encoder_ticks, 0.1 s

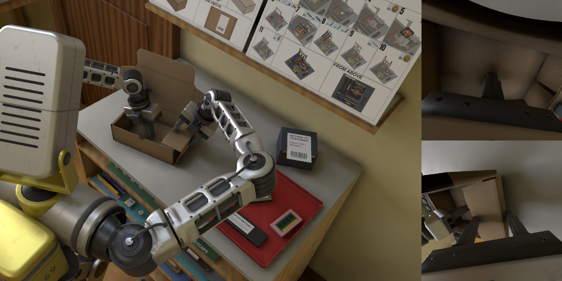R joints 104 31 -106 83 -55 64 -141, 500 -55 77, -4 47 -88, 7 -88 -47, 60. L joints 106 27 -116 88 114 -59 56, 492 73 15, 3 -25 -97, 7 -96 25, 0. Torso joints 297. Base. Camera -213 -483 929, 63 29 -72, 49 -87 7
3233,2397,839,2988,1426,2778,439,60,3256,2356,723,3052,3341,1372,2690,0,297,0,0,2048

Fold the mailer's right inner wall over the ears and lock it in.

3280,2291,786,2952,1364,2839,526,60,3240,2349,716,3044,3336,1381,2687,0,296,0,0,2048
